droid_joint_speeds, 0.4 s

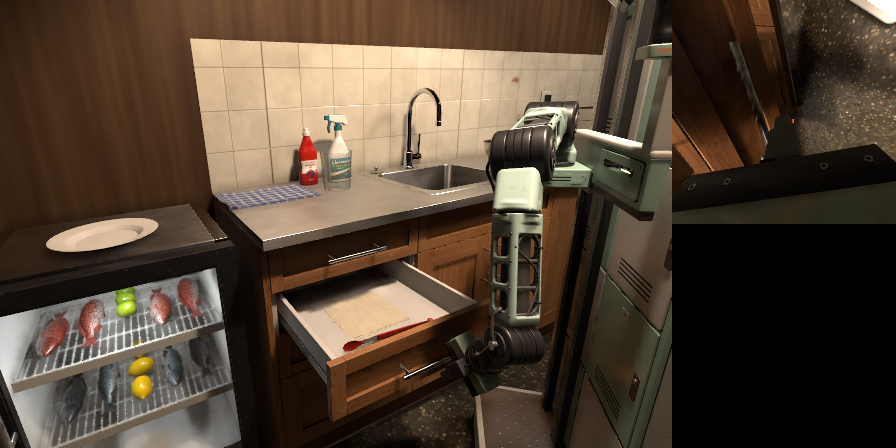R joints -71 89 8 73 -55 57 74, 446 292 28, 45 -46 -77, -54 54 -64, 0. Torso joints 735. Camera 478 1005 617, 27 -91 -32, -96 -28 -3

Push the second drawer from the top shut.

[0.15, -0.06, -0.12, 0.25, -0.15, -0.21, 0.07, 1.00, 0.001]
